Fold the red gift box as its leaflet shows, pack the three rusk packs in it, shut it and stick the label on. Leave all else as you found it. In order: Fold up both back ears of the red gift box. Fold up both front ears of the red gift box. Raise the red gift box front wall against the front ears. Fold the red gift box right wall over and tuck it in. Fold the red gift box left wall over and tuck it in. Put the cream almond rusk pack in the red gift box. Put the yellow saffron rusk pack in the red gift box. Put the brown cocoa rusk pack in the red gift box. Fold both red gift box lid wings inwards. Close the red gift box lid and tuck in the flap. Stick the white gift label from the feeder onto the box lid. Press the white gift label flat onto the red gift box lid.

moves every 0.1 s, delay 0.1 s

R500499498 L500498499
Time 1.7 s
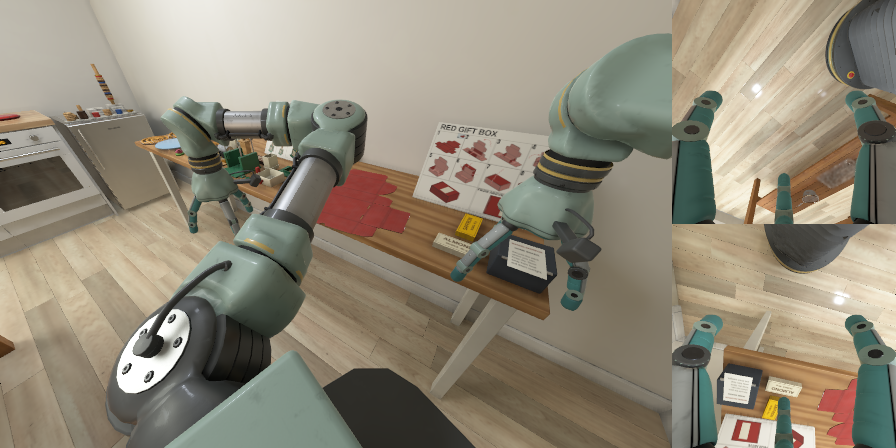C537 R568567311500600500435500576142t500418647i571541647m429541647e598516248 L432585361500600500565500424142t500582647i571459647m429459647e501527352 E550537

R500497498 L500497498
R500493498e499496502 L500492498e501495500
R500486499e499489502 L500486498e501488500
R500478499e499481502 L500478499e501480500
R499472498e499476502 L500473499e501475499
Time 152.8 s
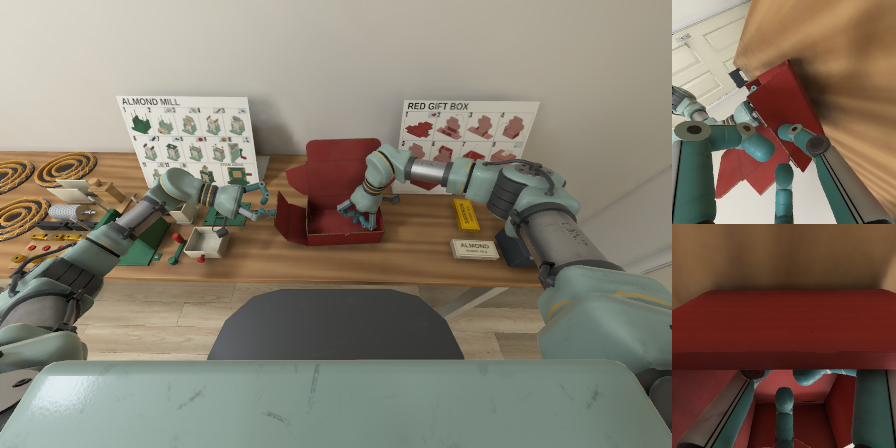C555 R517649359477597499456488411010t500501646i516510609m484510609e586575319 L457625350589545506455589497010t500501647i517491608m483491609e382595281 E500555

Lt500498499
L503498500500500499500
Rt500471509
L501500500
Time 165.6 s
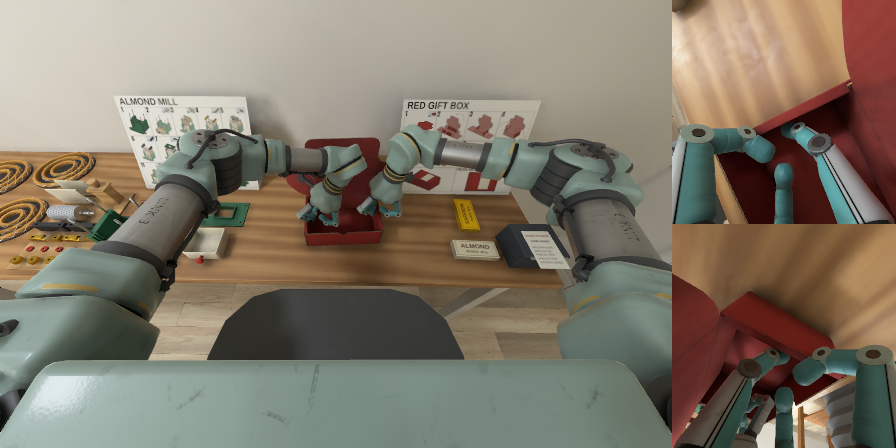C555 R528631354479598498507500400010t500499647i516510609m484510609e598558315 L483638352463593497494500600011t500505649i511488612m483491609e441561324 E500555

R538466490500502500500 L492452494502493469500t500496498i506503498
R552480491499503500500t500501499 L482458491502485472500i506502497
R563491493499503500500 L469469487501473478500t500498499i503501498
R566493493499503500500 L459479482498463484500
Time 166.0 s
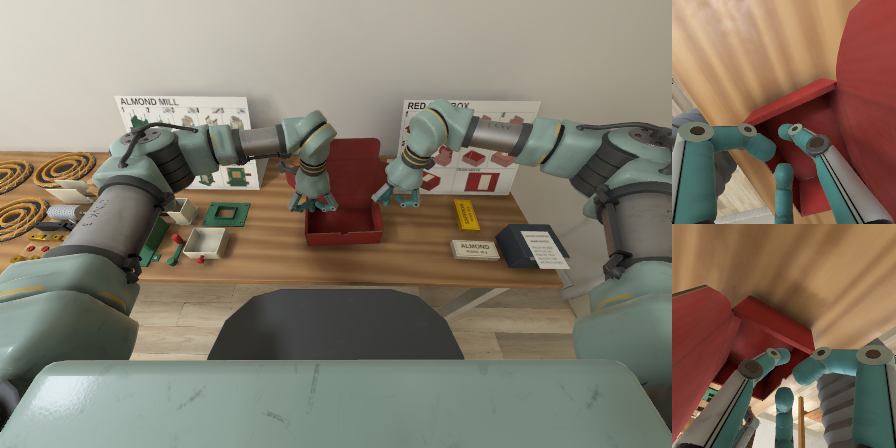C555 R542620352479598499504500400010t500500647i516510609m484510609e611553308 L481623351498600499483501599010t500501647i516491610m483491609e416563320 E500555

R566493493499503500500 L451486479496457489500i500500499
R565492492499504499500 L448488477495455491500
R565492492499504499500 L448488476496454491500
R565492492499503499500 L451488477496457491500
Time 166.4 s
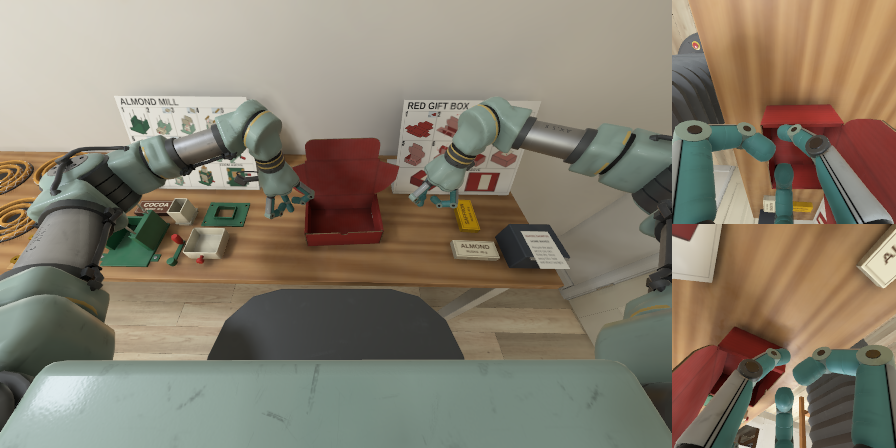C555 R565618350479598499500498400009t500500647i516510609m484510609e624550295 L465618343514599498438510578009t500500647i516491608m483491609e394568307 E500555

R566493492499503500500 L466491483497470494500
R562493492499503500500 L482495492498485497500
R544496494
hold
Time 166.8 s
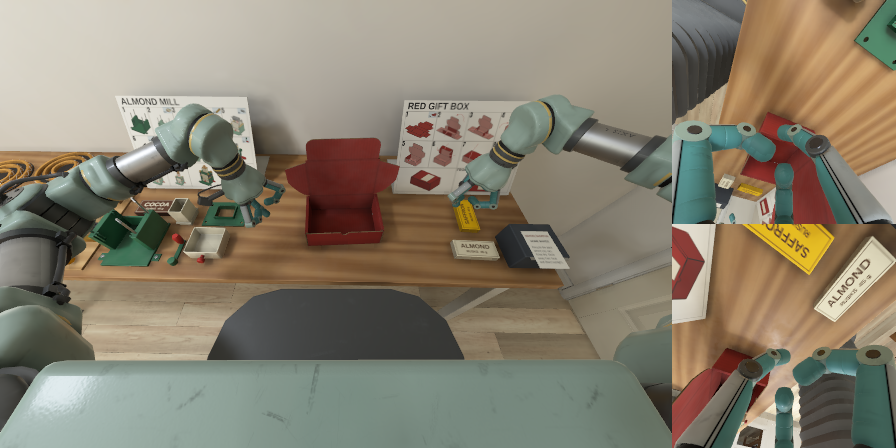C555 R588615348479598498496498400009t500500647i516510609m484510609e633549285 L455615339521598502416517552009t500500647i516491608m483491609e385570299 E500555

hold
hold
L499499498
hold
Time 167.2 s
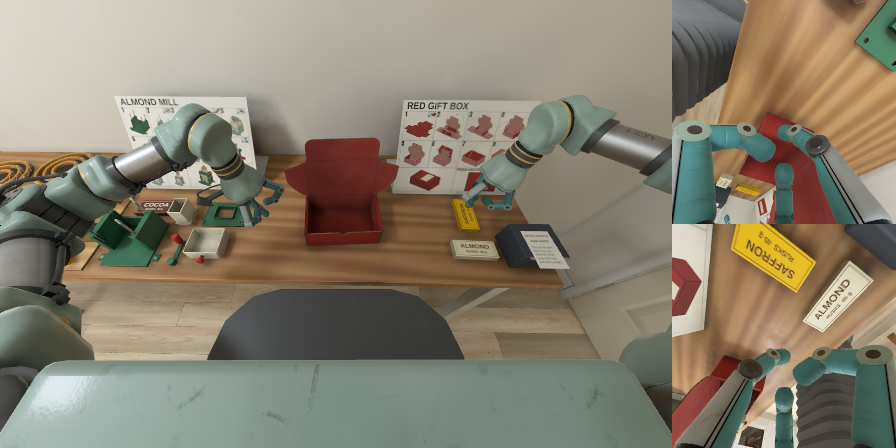C555 R591616348479598498496497400009t500500647i516510609m484510609e632549284 L454615339521598501416517552009t500500647i516491608m483491609e385570299 E500555

R500498499
Rt500496502i501500504m499500504
Rt500476507i509505521m492504521
Rt500447507i529517536m471516536
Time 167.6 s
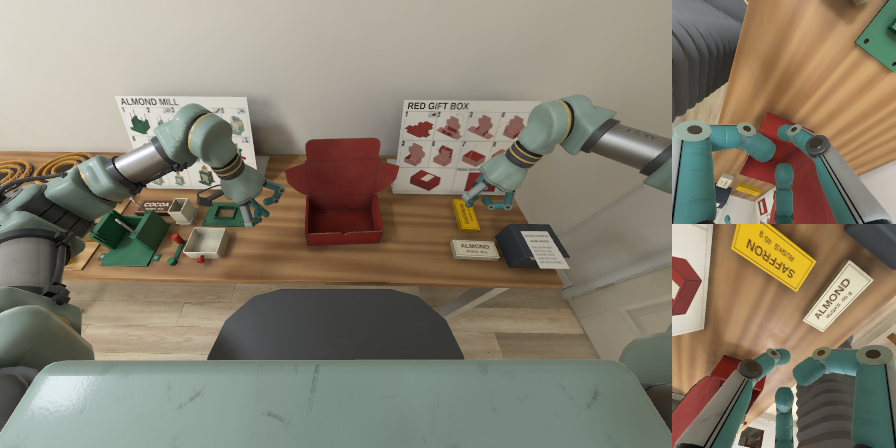C555 R591615348479598498496497400010t500499647i516510610m483510610e633549285 L455615339521598501416517552009t500500647i516491608m483491609e385570299 E500555

Rt500437501i543525532m457525532
Rt500447494i545526516m455526516 L499499499
Rt500467492
Rm487508498
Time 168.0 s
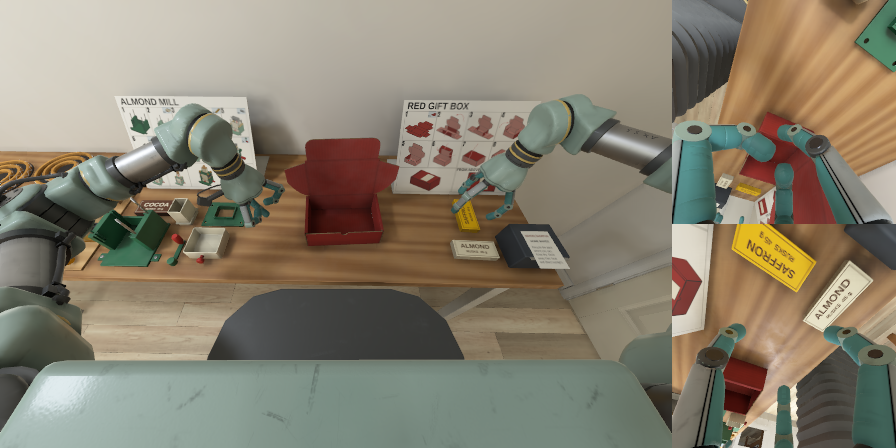C555 R591616348479598498496497400130t500429650i564537648m436537648e633549285 L455615339521598501416517552009t500500647i516491608m483491609e385570299 E500555

Ri504502499
Rt500498499
R505501490500500497500t500508500i493496500m507496500
R516505474501500492500t500513500i490494500m510494500
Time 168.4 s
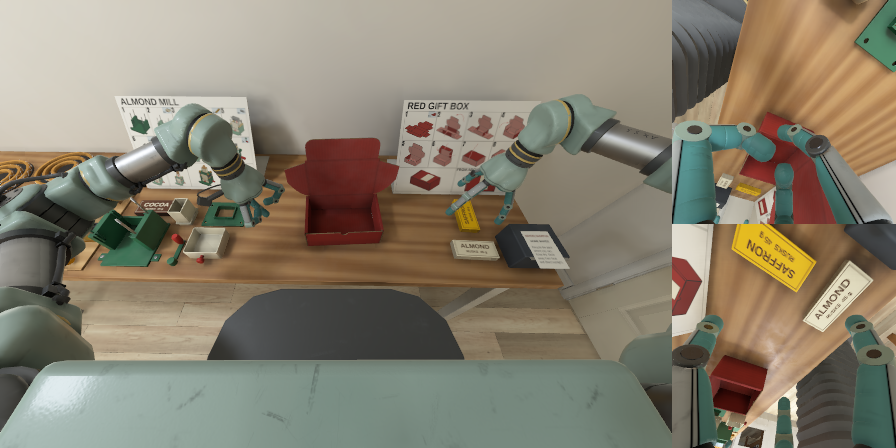C555 R591616348479598498496497400142t500419647i571541647m430541647e633549284 L454615339521598501416517552009t500500647i516491608m483491609e385570299 E500555

R527510459501500488500i491495500m510494500
R532514451501500486500t500508499i492495499m509494499
R529523456501500487500t500505499i491495499m510494499
R521536468500500490500t500505500i491495500m509495500
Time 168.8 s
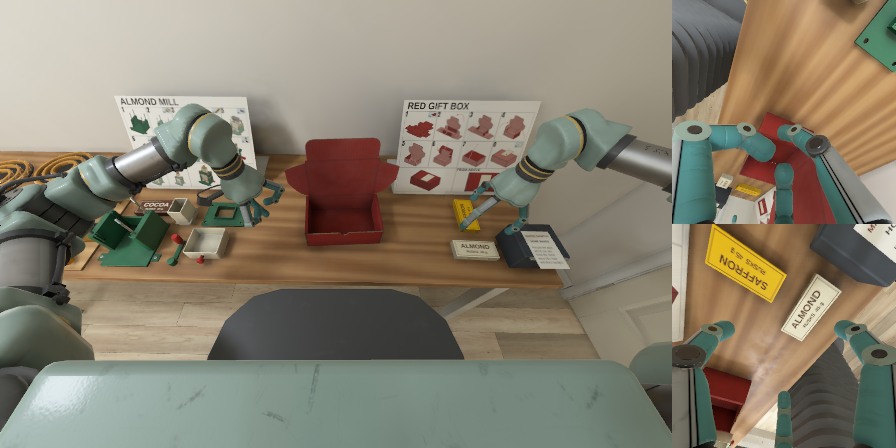C555 R601620335493600500495499400117t500433647i558533647m443533647e639549272 L454615339521598501416517552009t500500647i516491608m483491609e385570299 E500555

R512538482500500494500t500506500i496498500m505497500
R504525492t500507500i496498500m503498500
Rt500500501i495497500m506497500
Rt500511501i478487498m522488498
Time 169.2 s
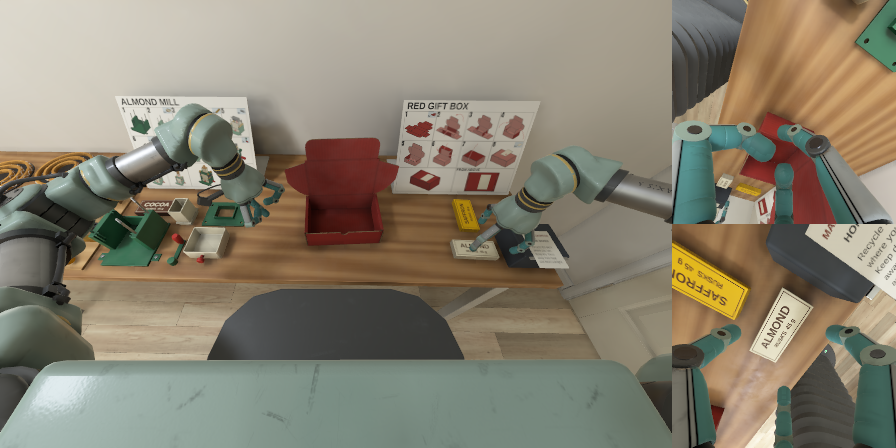C555 R605631329500600500495500400101t500441647i551530647m450528646e640552270 L454615339521598501416517552009t500500647i516491608m483491609e385570299 E500555

R499498498t500503500i499499500m499500500
hold
Rm489506501
hold
